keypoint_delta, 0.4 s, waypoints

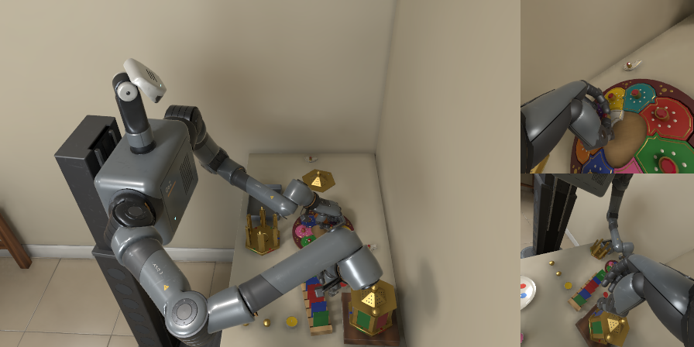R 106 965 649, 0 100 0, -31 0 95, 21, tips 17 28 124, 25 66 125, 6 65 124, -13 40 66. L 174 1256 1086, 7 100 -1, -99 7 -14, 0, tips 18 -36 107, 25 -58 109, 6 -45 63, -14 -43 56. Base. Camera 2050, -4 67 74, 100 6 0

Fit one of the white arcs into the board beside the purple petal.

R500500500501500496498500504t500500500i500500500r500500500 L500501500495499499504499500t500502500i500499500m500500500r500500500 B500500500
